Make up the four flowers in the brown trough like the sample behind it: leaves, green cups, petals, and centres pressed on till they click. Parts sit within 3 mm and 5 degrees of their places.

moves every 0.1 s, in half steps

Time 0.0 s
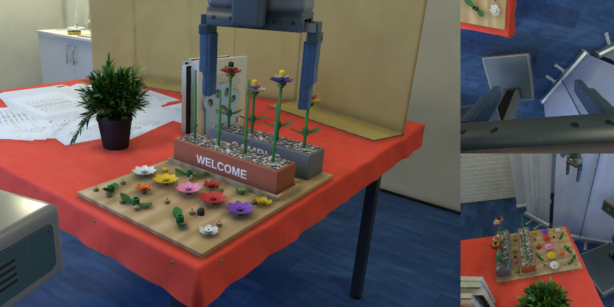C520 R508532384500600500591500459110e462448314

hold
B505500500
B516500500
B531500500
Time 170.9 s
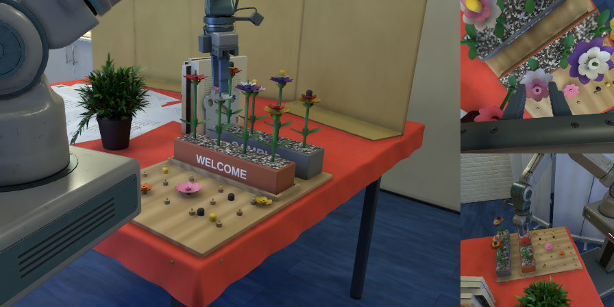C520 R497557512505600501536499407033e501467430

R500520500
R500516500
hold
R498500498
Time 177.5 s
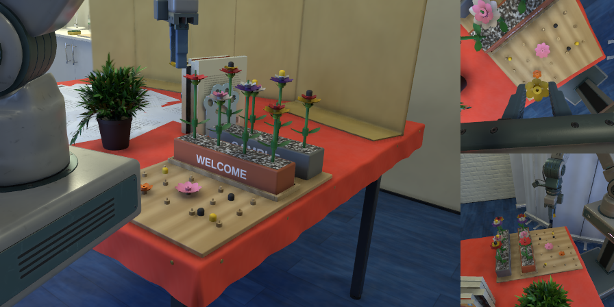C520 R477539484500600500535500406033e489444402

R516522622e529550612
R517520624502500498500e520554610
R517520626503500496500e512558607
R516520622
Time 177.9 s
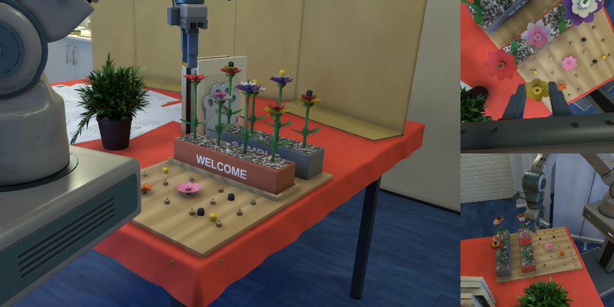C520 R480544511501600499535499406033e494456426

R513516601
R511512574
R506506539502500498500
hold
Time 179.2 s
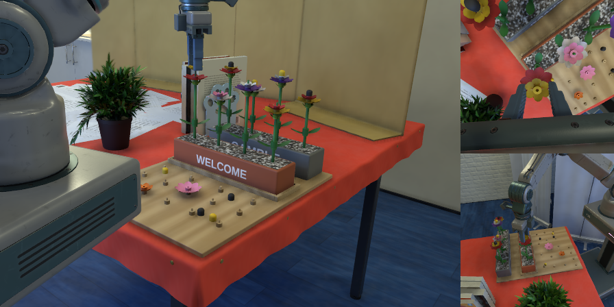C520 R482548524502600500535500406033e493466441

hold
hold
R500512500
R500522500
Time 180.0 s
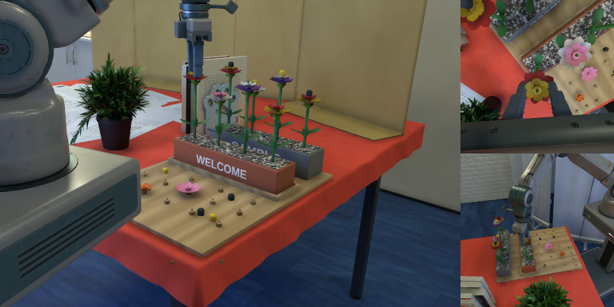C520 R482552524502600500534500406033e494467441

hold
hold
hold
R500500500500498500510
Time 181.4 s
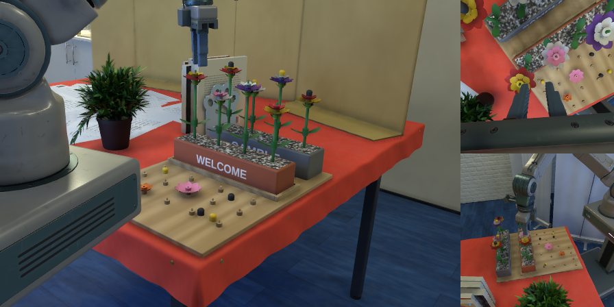C520 R486545515504600501541500409024e494461433

R540550409503480496500
R542570407503476494500
R540576413503476494500
R537580417503476494500
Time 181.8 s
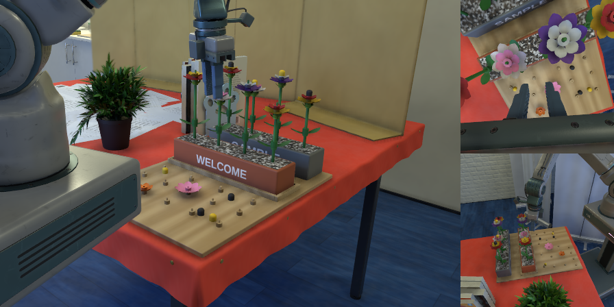C520 R495560495507600505556500417024e501460417

R537582419503476494500
R536588423503476494500
R533592428505476495500
R528598435505478497500
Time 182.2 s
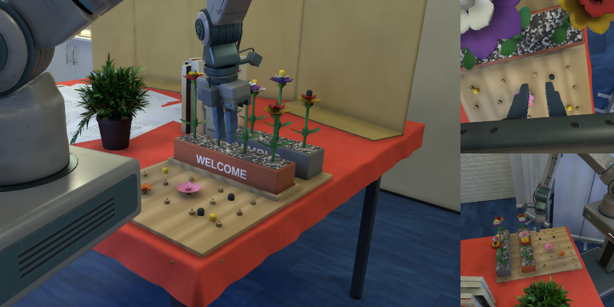C520 R502579479510599510570500429024e507464408

R525600445503480496500
R515588466503486496500
R507568483502490498500
R501538494
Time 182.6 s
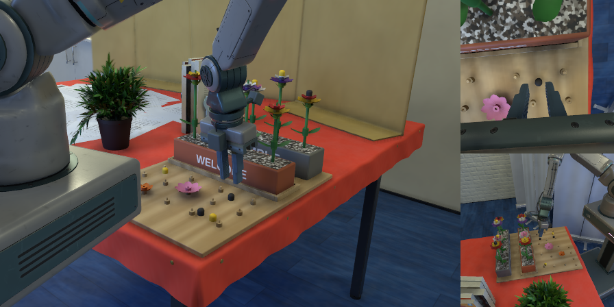C520 R505597472510599513577500437024e514475406

R502512498
hold
hold
R500520500500498500500
R500540500500496500500
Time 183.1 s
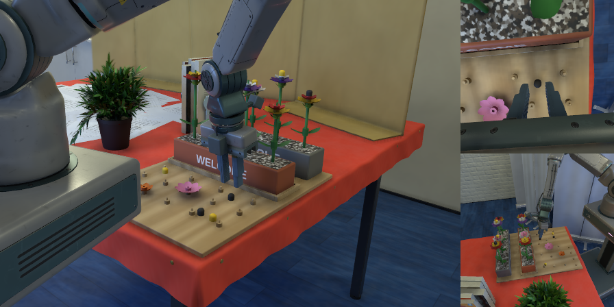C520 R505599472510599513578500437024e515477407

R500542500500494500500
R500532500
R500518500500498498500
hold
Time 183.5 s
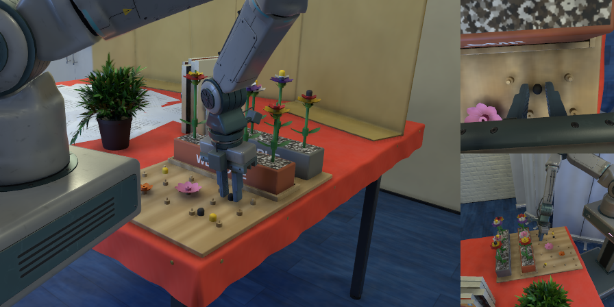C520 R505606473510599514579500439024e517483408

hold
hold
R500500500500500500487
hold
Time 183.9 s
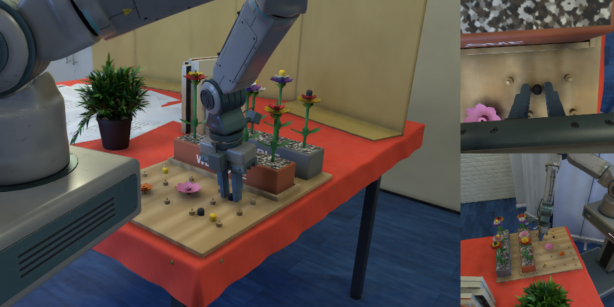C520 R505606473511598514579500439013e517483408

hold
hold
R500500500500500500497
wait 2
R500476500e490476497
R500448500e479450491
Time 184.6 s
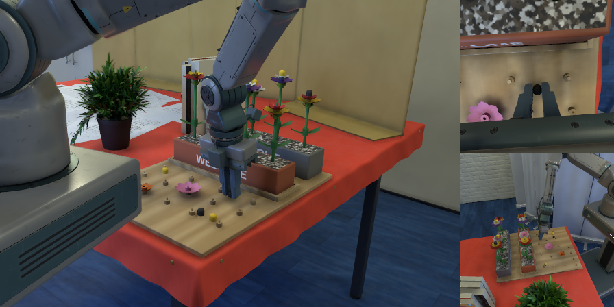C520 R505603473511599514580500439013e516482408

R500418500
R502400502500502500500
R506392503
R507390505500502502500
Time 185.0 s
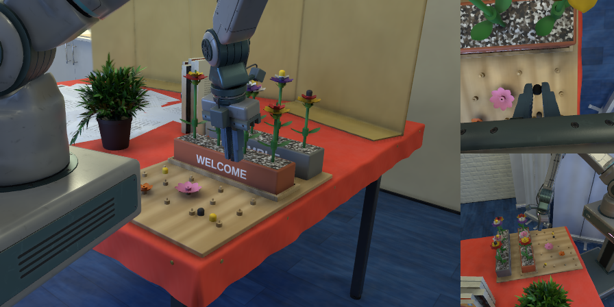C520 R506581473511599513579500439013e509466402

R513390508
R520392513500502500500
R531402521
R544418531500502500500
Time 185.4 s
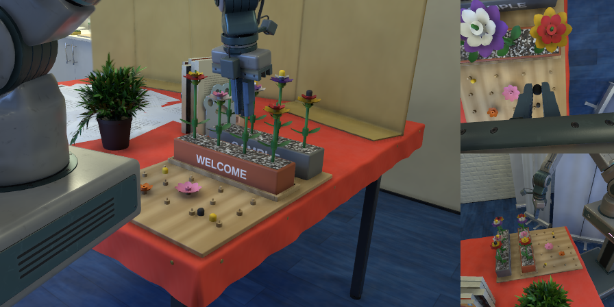C520 R511558476511599513578500438013e502456394

R562450544
R575482550500502500500
R568502547
R549506534
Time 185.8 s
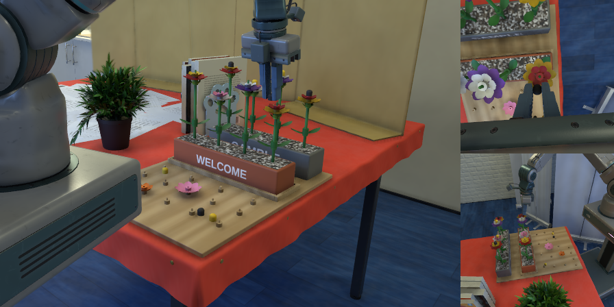C520 R524554485510599513577500437013e506462398

R526502518
R509500505
hold
hold
R500502500
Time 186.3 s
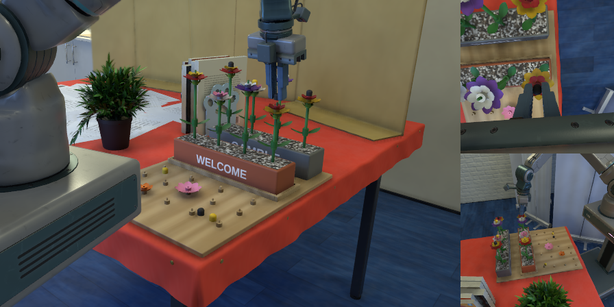C520 R527555487511599513577500437013e508464400

R500506500
R500512500
R500516500
R500512500
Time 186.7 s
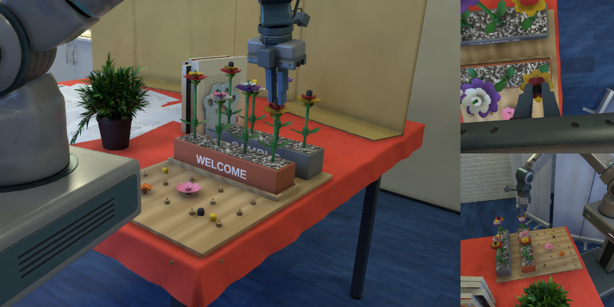C520 R527558487511599513577500437013e508465400

hold
hold
hold
R500502500500500500507
hold
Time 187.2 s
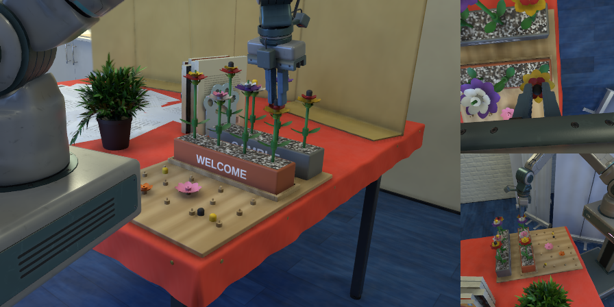C520 R527558487511599513577500437020e508465400

hold
hold
R500498500498500502500
R500490500491500507500
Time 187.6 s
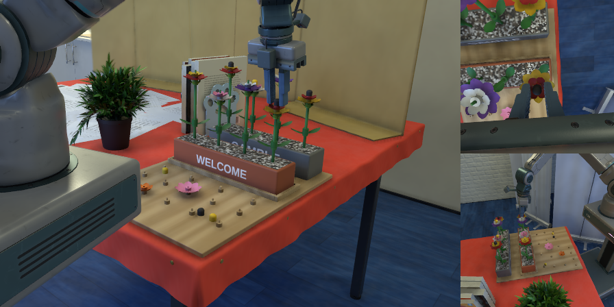C520 R527558487510599512577500437020e508465401

R500484500484500514500
R498484500481500515500
R498488500484500512500
R498492500491500507500
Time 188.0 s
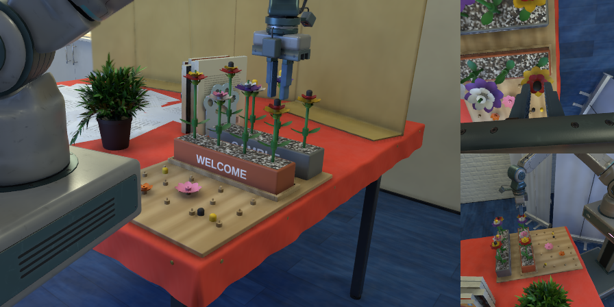C520 R527554487500600500577500437020e510468405

R500496500
hold
hold
R500500500500500500480
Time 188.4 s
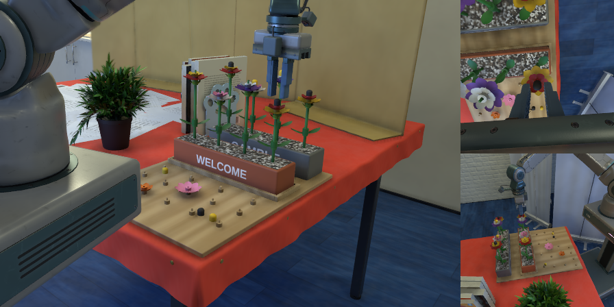C520 R527554487499600499577500437020e510468406

hold
hold
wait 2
R500506500
R500510500
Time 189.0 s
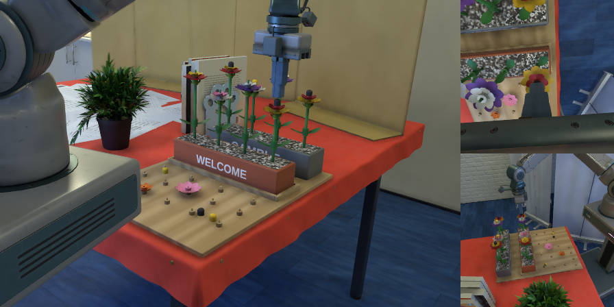C520 R527554487499600499577500437000e510469406

hold
hold
hold
R500512500
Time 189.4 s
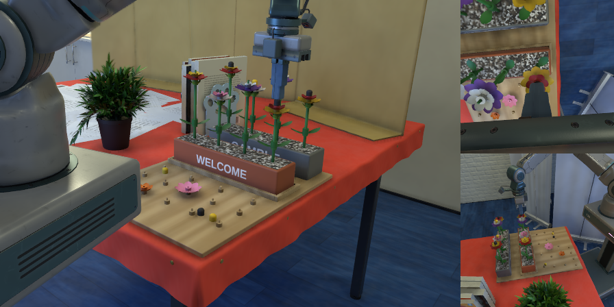C520 R527555487499600499577500437000e510469406

R500520500
R500526500
R500532498
hold
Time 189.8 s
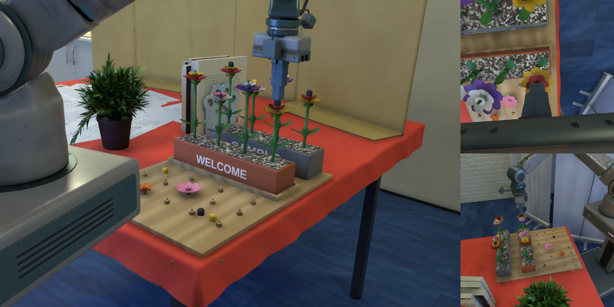C520 R527555487500600500577500437000e510469407

hold
hold
R498526498
R495500493498498502500
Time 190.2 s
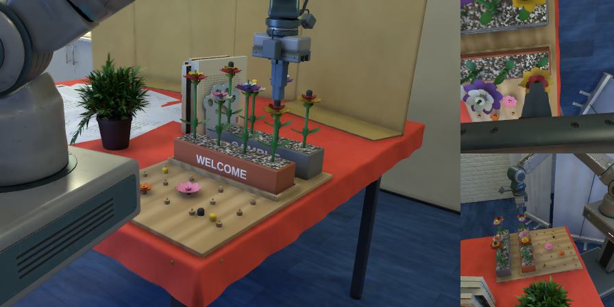C520 R527555487500600500577500437000e510469406

R488476486498494502524
R473486467498486502500
R457516449498480502500
R451552438498472502500
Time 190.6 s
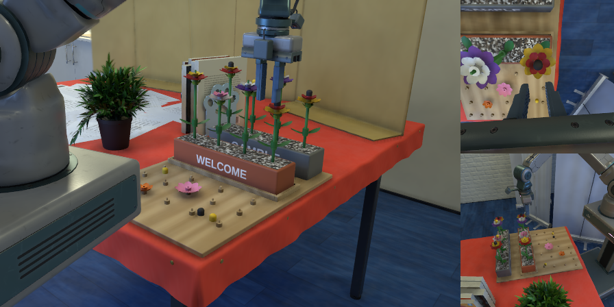C520 R520556479499600498585500447024e509466401

R447572433497464504500
R445580433495458503500
R447582433496456501500
R447582435494456501500
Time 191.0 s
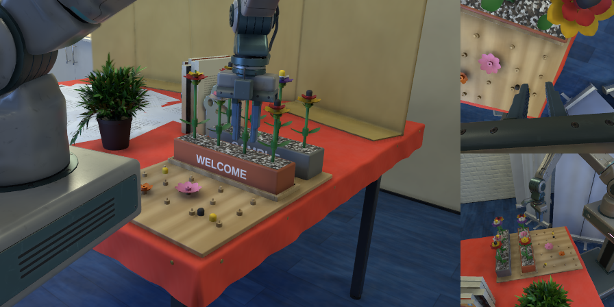C520 R509574464499600495597500476024e511469393

R447584435494456501500
R451586438496460501500
R452584442496466501500
R463570454496474499500
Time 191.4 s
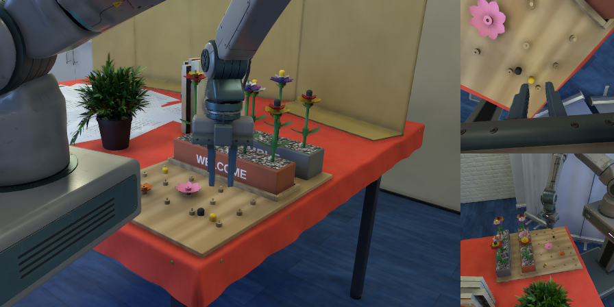C520 R498592452500600492600500504024e515475392

R474554470498482500500
R488530484
hold
R500500500
hold
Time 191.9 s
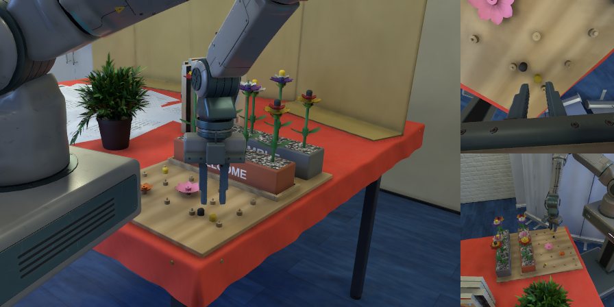C520 R495597449501600491600500509024e517479393

R500504500
R500520500
R502538500
R502540500
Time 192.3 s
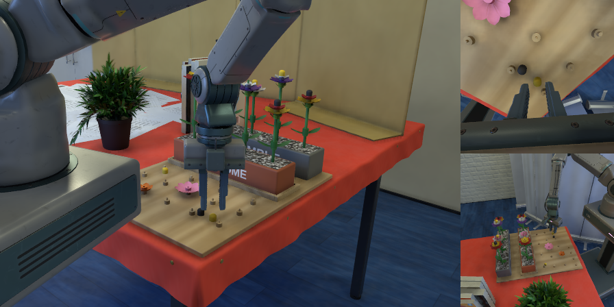C520 R496602449501600491600500509024e518483395

R500532500
R500518500
hold
hold
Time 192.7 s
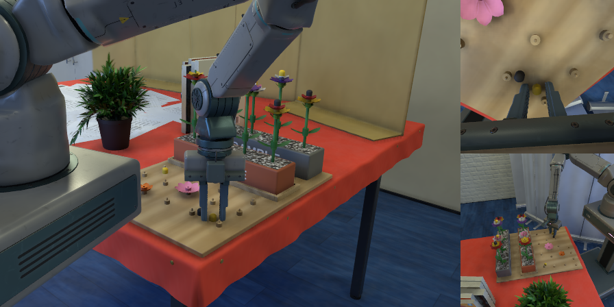C520 R496606449501600491600500509024e520487396

R500500500500500500487
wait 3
R498500500500500500497
hold
hold
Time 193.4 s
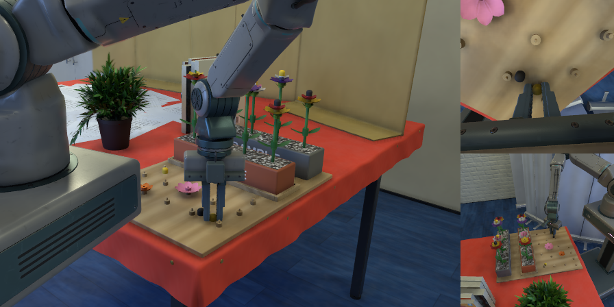C520 R496606449501600491600500509014e520487396

hold
R500472502500504500500
R501442504500508500500
R504412511500514500500
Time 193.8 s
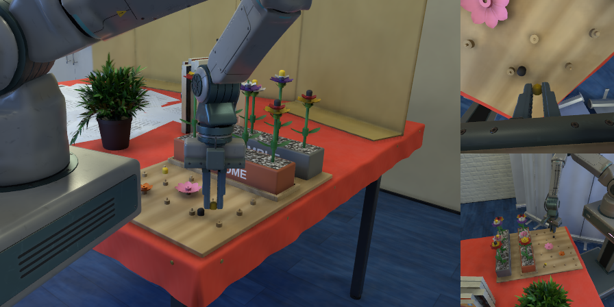C520 R496600449501600491600500506014e518482394

R507394521500522500500
R511390536500528500500
R515394549500532502500
R519400562500534502500
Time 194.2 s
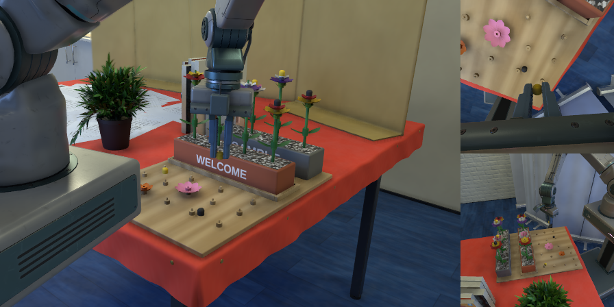C520 R498577456499600491599500487014e511468391

R522408570500536500500
R524416581500536500500
R527422587500536500500
R531426592500536500500
